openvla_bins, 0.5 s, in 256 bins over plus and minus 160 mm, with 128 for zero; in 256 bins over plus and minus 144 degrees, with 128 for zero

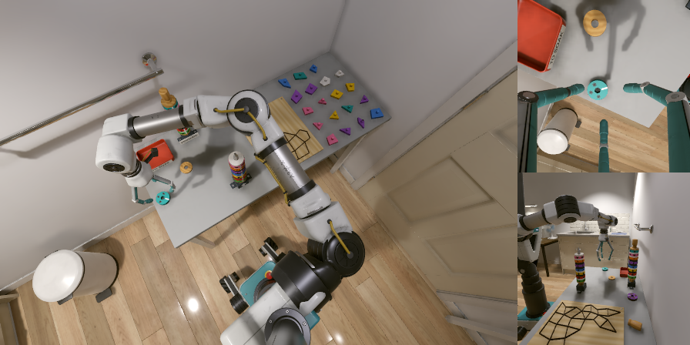R -366 64 884, -1 37 93, 48 82 -32, 75, tips 0 -44 200, 38 22 200, -37 22 200. Camera 1721, 0 -36 -93

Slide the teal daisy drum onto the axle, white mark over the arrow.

121 138 150 128 128 127 110 128 128 128 128 128 128 128 128 128
